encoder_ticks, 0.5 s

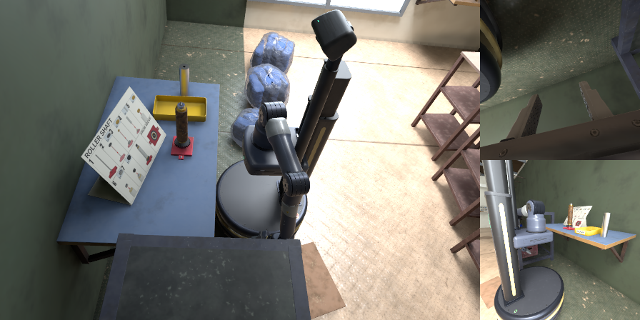R joints -100 103 56 -51 56 -23, 135 407 379, 69 -18 -71, 24 97 -1, 56. Torso joints 360. Base. Camera 402 1119 1938, -13 -63 -77, -99 7 11
911,3219,2690,1465,2685,1784,56,360,0,0,2048

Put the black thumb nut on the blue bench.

912,3207,2704,1464,2684,1785,56,308,0,0,2048
